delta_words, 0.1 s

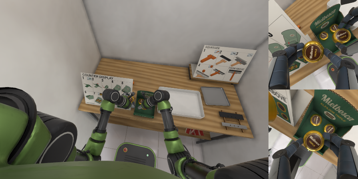R 78 781 346, -9 94 32, 88 -8 47, 51, tips 0 -35 146, 12 33 146, -12 35 147. L -30 720 363, 23 79 56, 65 31 -70, 51, tips 0 35 145, 12 -33 147, -12 -34 147. Base. Head 12 58. Camera 921, 0 85 53, 100 0 0

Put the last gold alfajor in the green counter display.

R left 31 down 44 away 7 tipnear 5 tipleft 2 close 15t500508499i500494499m500493499 L right 0 close 15t500492498i500506499m500507499 B500500500
